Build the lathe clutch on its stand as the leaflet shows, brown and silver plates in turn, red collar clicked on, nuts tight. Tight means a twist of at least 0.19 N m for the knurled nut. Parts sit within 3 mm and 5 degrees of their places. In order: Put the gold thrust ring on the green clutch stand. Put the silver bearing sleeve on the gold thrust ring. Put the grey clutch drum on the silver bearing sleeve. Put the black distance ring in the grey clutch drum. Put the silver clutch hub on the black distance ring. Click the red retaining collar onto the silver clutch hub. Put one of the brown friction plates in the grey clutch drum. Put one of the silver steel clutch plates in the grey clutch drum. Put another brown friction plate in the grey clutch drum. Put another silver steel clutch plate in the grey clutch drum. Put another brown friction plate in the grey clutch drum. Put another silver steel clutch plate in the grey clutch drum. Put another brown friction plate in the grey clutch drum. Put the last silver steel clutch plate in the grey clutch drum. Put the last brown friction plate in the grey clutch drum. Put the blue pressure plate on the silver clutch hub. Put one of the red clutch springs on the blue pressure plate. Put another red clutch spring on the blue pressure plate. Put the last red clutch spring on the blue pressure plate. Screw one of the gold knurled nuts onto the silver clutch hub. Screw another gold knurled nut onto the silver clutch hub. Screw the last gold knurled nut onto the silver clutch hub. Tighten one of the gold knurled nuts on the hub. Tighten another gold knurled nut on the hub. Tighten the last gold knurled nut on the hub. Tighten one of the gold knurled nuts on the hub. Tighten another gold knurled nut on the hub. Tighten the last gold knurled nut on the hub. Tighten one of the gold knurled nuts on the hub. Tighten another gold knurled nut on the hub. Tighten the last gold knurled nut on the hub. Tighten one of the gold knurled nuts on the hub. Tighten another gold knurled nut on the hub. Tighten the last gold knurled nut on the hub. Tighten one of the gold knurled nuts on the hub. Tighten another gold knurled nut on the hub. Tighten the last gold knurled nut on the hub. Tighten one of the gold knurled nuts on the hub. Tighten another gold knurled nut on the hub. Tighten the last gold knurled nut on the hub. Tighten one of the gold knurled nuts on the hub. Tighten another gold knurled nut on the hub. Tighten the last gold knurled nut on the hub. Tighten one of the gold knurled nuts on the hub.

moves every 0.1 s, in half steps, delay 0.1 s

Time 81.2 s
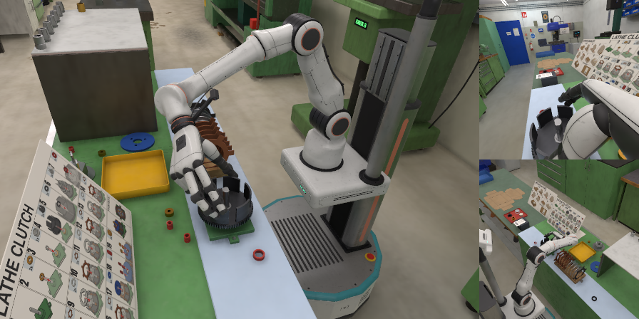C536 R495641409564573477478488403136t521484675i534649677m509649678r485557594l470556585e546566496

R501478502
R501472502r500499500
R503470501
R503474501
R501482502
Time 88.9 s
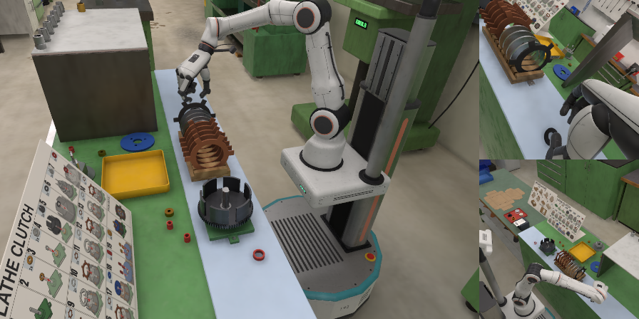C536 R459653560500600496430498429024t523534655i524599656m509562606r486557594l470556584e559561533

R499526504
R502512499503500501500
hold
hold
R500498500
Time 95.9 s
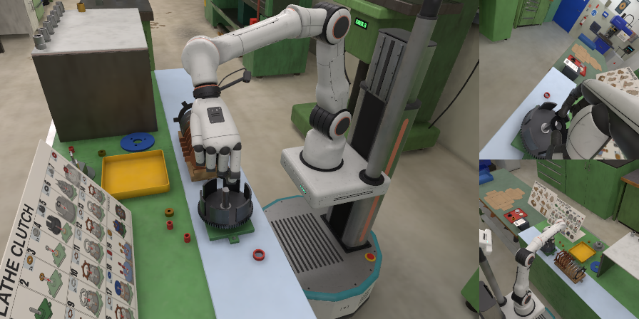C536 R495631412501600501531501405019t524539655i525594657m509564589r486561579l469559573e564559498

R502518493
R500510500
hold
hold
hold
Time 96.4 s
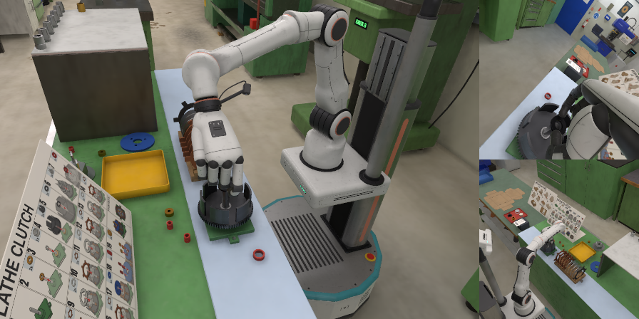C536 R495636408500600500533500406019t524539655i525594657m509564589r486561579l469559573e563559497

R501502502
R500508500500500500500
R500510500
R501510502
R501506502
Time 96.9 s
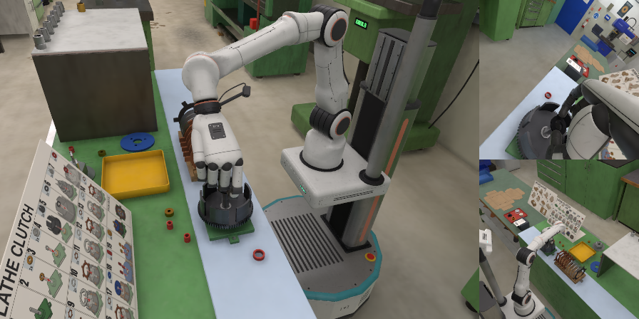C536 R495638408500600500533500406019t524539655i525594657m509564589r486561579l469559573e562559496

R501502502
R501500502
R499500503
R501500502
R503500501
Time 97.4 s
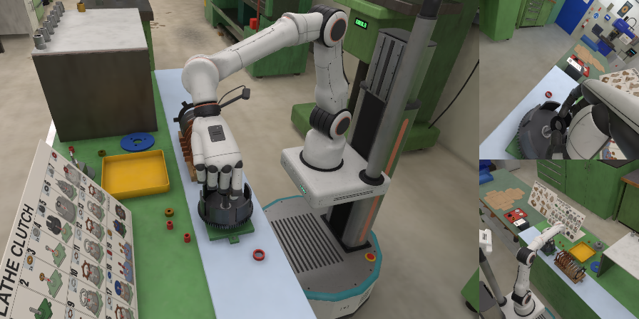C536 R495639408500600500533500406019t525539655i525594657m509564589r486561579l469559573e562560496

R505500502
hold
R501498504
R498498505
R497498503
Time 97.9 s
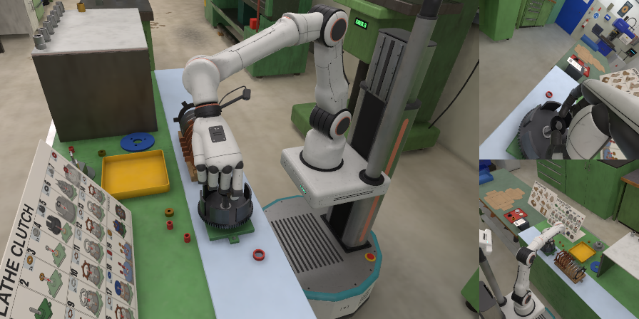C536 R495640408500600500533500406019t525539655i525594657m509564589r486561579l469559573e562559496

R498500501
R501504502t502509497i501490496
R503508503
R503512503
R501512502
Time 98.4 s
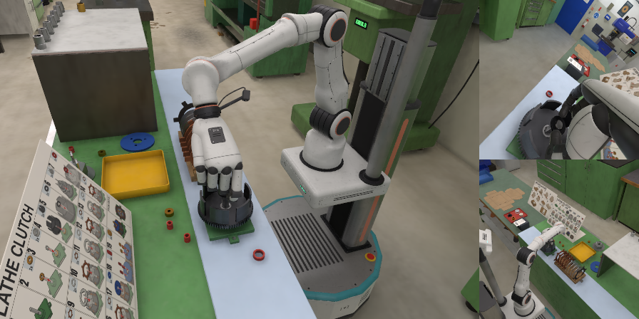C536 R495641408500600500533500406019t526539655i524594657m509564589r486561579l469559573e562560496

hold
hold
hold
hold
Rt500507498i501493497
Rt500502499i500497499
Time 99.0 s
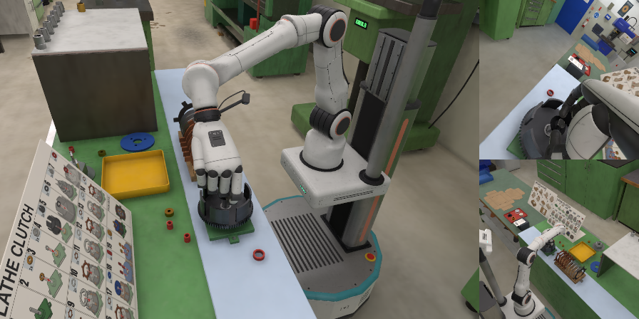C536 R495643408500600500533500406019t526539655i524594657m509564589r486561579l469559573e561560496

Rt500499500i500501500
Rt500498500i500502500
Rt500497500i500503500
Rt499497500i500504500m500499505r500499502l501498503
Rm500498510r500497509l500499505
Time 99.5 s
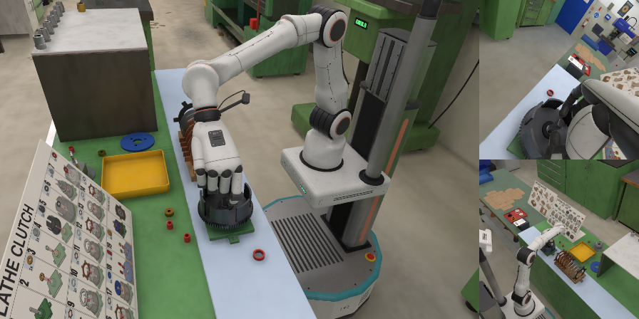C536 R495643408500600500533500406023t526536655i524597657m509564589r486561579l469559573e561560496

Rt498499499m500497511r500499507l501496506
Ri500500499m500500509r500499504l501498507
Rt499500500m500500506r500500503l501499506
Rm500501504
Rr500500503l500500503
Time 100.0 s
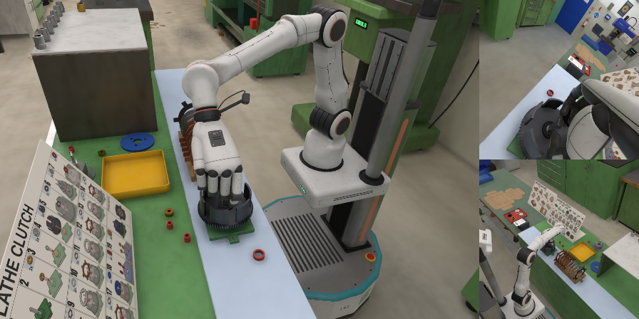C536 R495643408500600500533500406024t524535654i524598656m509562604r486559589l470555583e561560496

Rr500500503
Rm500500501
R503492501r500499502l501500500
R501484502r500499502
R495468504502504499500
